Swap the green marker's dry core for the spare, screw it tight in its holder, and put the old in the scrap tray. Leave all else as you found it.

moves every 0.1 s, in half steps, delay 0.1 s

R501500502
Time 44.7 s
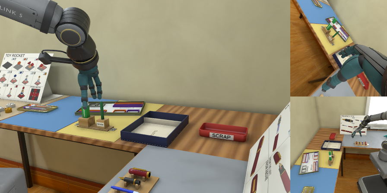C514 R462544415500600500511500599080t513490603i518589604m503590605e392473366

B504501496
B515503486
B529506472
B543508458
B553509448
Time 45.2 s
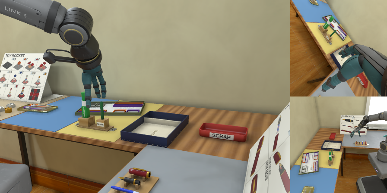C514 R465544420500600500516500599080t513490603i518589604m503590605e392473371

B560510442
B562510440
B560510441
B554509447
B544508457
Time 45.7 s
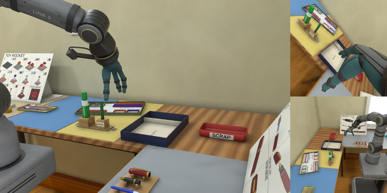C514 R477544434500600500536500593080t513490603i518589604m503590605e396473401

B531506470
B516504484
hold
hold
hold
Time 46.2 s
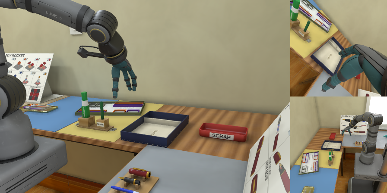C514 R482544439500600500543500590080t513490603i518589604m503590605e399473415

hold
R481500526500520500500t500501500i500499500m500499500
R460498553500544500500t500506501i500494501m500493500
R433498585500570500500t500511501i500489501m500488500
R418496603500586500500t500515501i500486501m500488500e354542536
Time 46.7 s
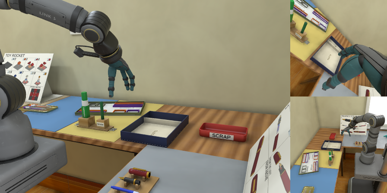C514 R478544444500600500555500584079t513493604i518585605m503585605e395474415

R411496610500596500500t500513500i500488500m500488500e346564563
R408498612500600500500t500511500i500489500m500488500e349590591
R409500614500602500500t500505500i500497500m500497500e363616610
R408502615501602502500t501518498i500489499m500493499e386636619
R409504617501602502500t500501500i500499500m500499500e416642616
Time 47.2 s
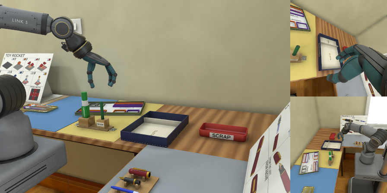C514 R460543466500600500595500531047t513510605i518569606m503570605e364487428

R409506617501602502500t501514498i500489499m500493499e451634606
R409506617501602502500t500495500i500503500m500499500e487596588
R409504614500600500500i500503500e516550570
R419500600500588500500t499492501e532520558
R435498581501570502500e536514553
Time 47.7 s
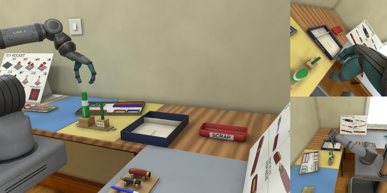C514 R441544490500600499592499461038t513515604i518566605m503566605e354512449

R458496552501544502500e527510537
hold
hold
R498496501501502502500
hold
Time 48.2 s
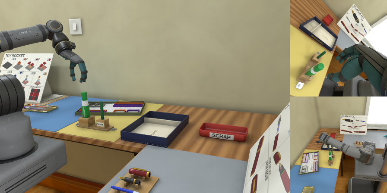C514 R434544498500600499579499439042t513512605i518567605m503566605e359514456

hold
hold
hold
R503500500
R506498501
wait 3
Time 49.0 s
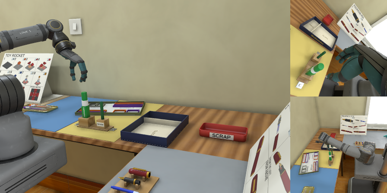C514 R434544498500600499579500439042t513512605i518567605m503566605e359513456

hold
R506514505501530502500t500504500i500499500e524490517
R510528510501560502500t501510499i500495500m500498500e550484536
R516544516500590500500t500504500i500498500m500500501e578484555
R519550516500604500500t500508499i500494499m500497500e593486559
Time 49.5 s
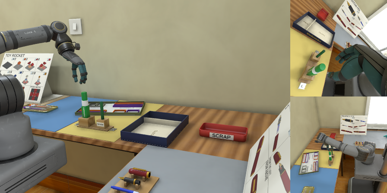C514 R434546499500600500566500425035t513517604i518564605m503565605e362512459

R517558513500610500500t500499500i500499500m500499500e603484554
R511560509500614500500t500497500m500498500e603486544
R506562505500614500500e596492535
R504562502500614500500i500501500e581506531
R503558500500604500500e565508522
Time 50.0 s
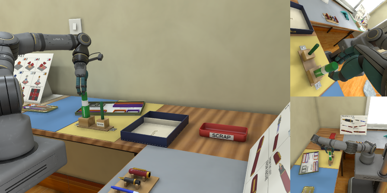C514 R437559502500600500493500400034t513516604i518562605m503564605e382510469

R502550499500590500500e549508517
R502532499501560502500
hold
hold
hold
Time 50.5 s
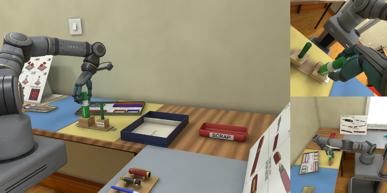C514 R437566502499600500447500415035t513516604i518563605m503563605e391511473

R502500499
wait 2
R500502497
R502502496t500505500i500495500m500495500
hold
Ri500495500m500495500
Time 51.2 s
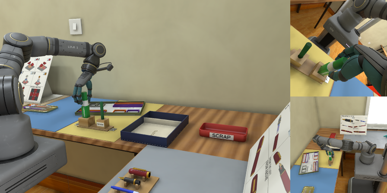C514 R437567501499600500446500416030t513518604i518561605m503561605e391511473

Rt500504500i500495500m500495500
Rt500504500i500495500m500495500
Ri500495500m500495500
Rt500499500i500500499m500495500
Ri500501500m500494500
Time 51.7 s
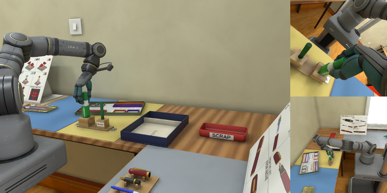C514 R437567501499600500447500416020t513522605i518555606m503554606e391511473

Rt500506499i500495499m500499499
Rt501517496i499489498m500497498
Rt501518495i499489497
Rt502519494i499488496m500495498
R502500499500476500500t502519494i500486495m500494497
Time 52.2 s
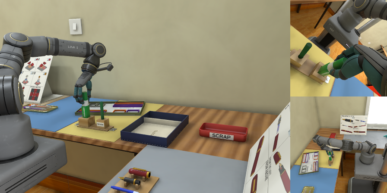C514 R437567501499600500447500415018t513523604i517554606m503552605e391511473

R502500499500432500500
R502500499502390499500t502520494
R500498500502364499500t501521492i499485494e422476463
R502498499499356498500t500523491i498483494m501494498
R502498499499354498500t498525490i498481493
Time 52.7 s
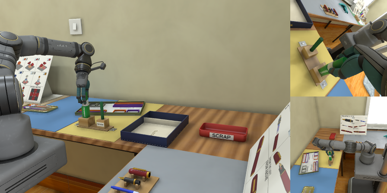C514 R437567501499600501502501400016t517524604i518555605m503551604e384510470

R503498498499354498500t497524490i499480492e422442415
R502498499499354498500t497524490m501493497
R503498500499354498500
R503498500499354498500
R503498500500354500500e510412383
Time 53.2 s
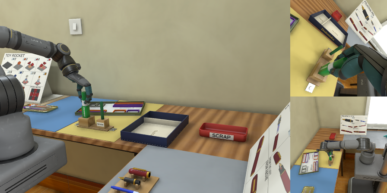C514 R437567501500600500587500451016t514524604i518555605m503552605e369498453

R502500499502354499500
R502500499502354499500
R500500500502354499500
R500502500500370500500
R500506500501396502500
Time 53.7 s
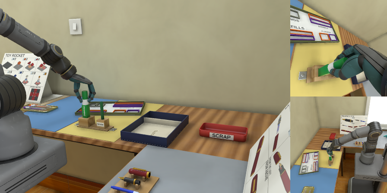C514 R437566501500600500586500550016t513524604i518554605m503552605e378480430

R500506500500422500500
R500506500500438500500
R502504499498444501500t500522492i499483494m501493497
R502504499498444501500t499517495i499486496m501495498
R503502500498442501500
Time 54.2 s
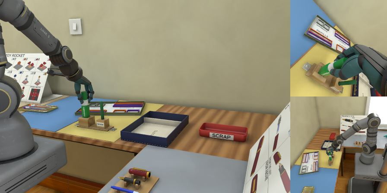C514 R437567501500600500548500588017t512524604i518554605m503552605e399474420

R503500500500440500500
R504500502502440499500t501521493i499485494m500493497
R502500503502438499500t502523491i499483493
R502500503502424499500t502526490i499482493m501492497
R501498502500398500500
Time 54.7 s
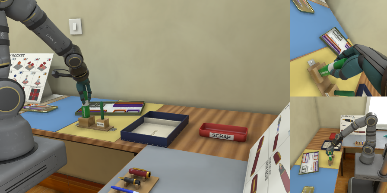C514 R437567501500600500508500600017t512523604i517554605m503552605e405474420

R501498502501374502500i500482493e575516550
R501498502501360502500
R503498500501354502500
R502500499501354502500
R502500499500354500500
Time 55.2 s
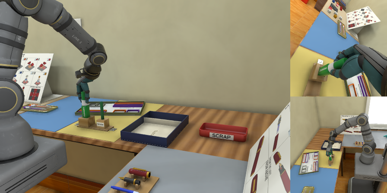C514 R437567501500600500427500568017t511524604i518553605m504552605e419477430

R502500499500354500500
R502500499500352500500
R503500498497352500500t504525490
R503500498497354500500
R502498499499354498500
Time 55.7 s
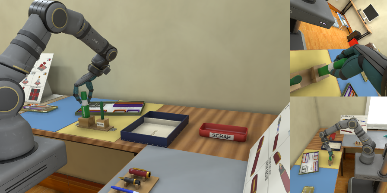C514 R437567501500600501404500472016t512524604i519554605m504552605e431488444

R503498500499362498500
R503498500499374498500
R503500500499386498500t503523492i498484494m500492497
R503498500499414498500t501511497i499492498m500496499e497506507
R502498499500446497500t499500500i501500500m500501500
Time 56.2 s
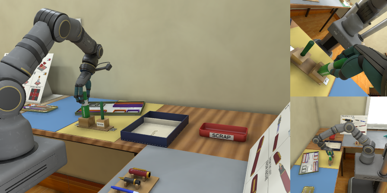C514 R437567501499600500464500407017t513524604i518554605m503552605e430494454

R503498500500474497500t499499500i501501500e514504495
R503498500500488497500t499499500i500501500m500502500
Rt499498500i500502500m500503500
Rt499497500i500503500m500504500
Rt500495500i499506500m500507500
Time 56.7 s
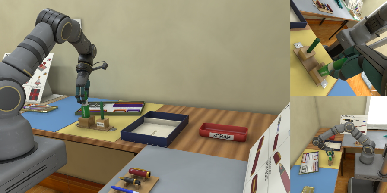C514 R437567501500600500481500402023t512521605i519557606m503555605e431495454

Rt500497500i499504500
hold
hold
R502500499500546500500
R502500499500592500500
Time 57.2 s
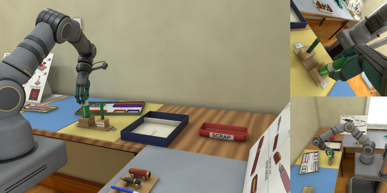C514 R437567501500600500481500402031t512517605i518561606m503561606e431495454

R502500499500630500500
R503500500501642502500
R501498502501644502500
R503498500501646502500
R501498502501646502500
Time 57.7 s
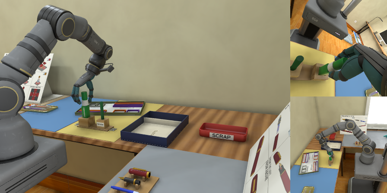C514 R437567501501600500412501453031t512517605i518561606m503562606e435493448

R503498500501648502500
R503498500501648502500
R504498499501648502500
R503500498501648502500
R503500498500648500500
